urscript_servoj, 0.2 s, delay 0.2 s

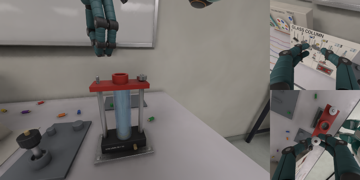R joints 96 63 -56 113 104 -103 -104, 408 -161 1069, 0 0 -100, -100 4 0, 15, tips 0 -16 145, 12 16 146, -12 17 147. L joints 91 91 -74 119 53 -44 152, 588 285 1103, 83 -15 -53, -18 -98 0, 31, tips 0 25 145, 12 -24 147, -12 -23 146. Torso joints 469. Base. Head -42 21. Camera 177 -62 1058, 70 -62 -36, -67 -75 0
servoj([1.6715, 1.1012, -0.9847, 1.9707, 1.8080, -1.7904, -1.8172]) # right
rq_move(224) # right
set_thumb([0.000, -0.016, 0.145]) # right
set_index([0.012, 0.016, 0.146]) # right
set_middle([-0.012, 0.017, 0.147]) # right
servoj([1.5832, 1.5942, -1.2850, 2.0845, 0.9263, -0.7744, 2.6478]) # left
rq_move(192) # left
set_thumb([0.000, 0.025, 0.145]) # left
set_index([0.012, -0.024, 0.147]) # left
set_middle([-0.012, -0.023, 0.146]) # left
set_torso([0.469])
set_base([0.000, 0.000, 0.0000])
set_head([-0.7281, 0.3656])

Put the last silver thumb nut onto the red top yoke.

servoj([1.6702, 1.0809, -0.9698, 1.9979, 1.8133, -1.7996, -1.9208]) # right
rq_move(253) # right
set_thumb([0.000, -0.001, 0.139]) # right
set_index([0.012, 0.003, 0.141]) # right
set_middle([-0.012, 0.004, 0.142]) # right
set_middle([-0.012, -0.024, 0.146]) # left
set_base([0.000, 0.000, 0.0003])
set_head([-0.7262, 0.3656])
